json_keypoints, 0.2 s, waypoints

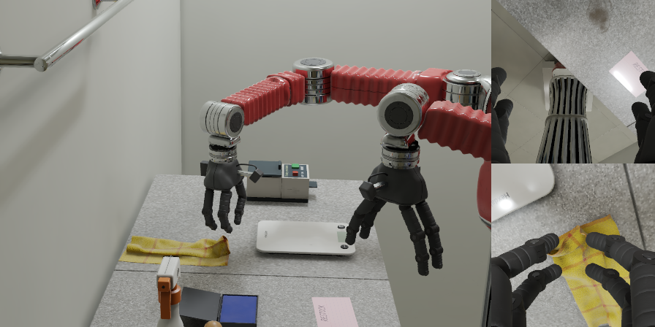R 470 -530 950, -6 -1 -100, 92 38 -6, 26, tips 18 -21 146, 18 21 147, -18 21 146, -18 -20 146. L 549 -26 1089, 0 0 -100, 0 -100 0, 126, tips 18 74 147, 18 -74 147, -18 -74 147, -18 74 147. Camera 1556 706 1656, -64 -69 -33, -74 67 2
{"right": {"points": [477.8, -529.3, 1069.7, 449.2, -539.0, 951.4, 491.2, -521.5, 948.6], "thumb": [18.4, -20.9, 146.5], "index": [18.4, 20.6, 146.7], "middle": [-18.4, 20.6, 146.3], "ring": [-18.4, -20.5, 146.2]}, "left": {"points": [549.3, -26.0, 1209.1, 549.2, -99.0, 1089.1, 549.0, 47.1, 1089.1], "thumb": [18.4, 74.0, 146.6], "index": [18.4, -74.1, 146.5], "middle": [-18.4, -74.1, 146.5], "ring": [-18.4, 74.1, 146.5]}}

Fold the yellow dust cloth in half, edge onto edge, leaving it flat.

{"right": {"points": [483.2, -519.3, 1069.9, 451.5, -533.3, 952.7, 490.4, -509.8, 948.3], "thumb": [18.4, -21.0, 146.4], "index": [18.4, 20.7, 146.6], "middle": [-18.4, 20.7, 146.3], "ring": [-18.4, -20.6, 146.2]}, "left": {"points": [549.1, -26.1, 1209.2, 549.0, -99.1, 1089.1, 548.8, 47.0, 1089.2]}}
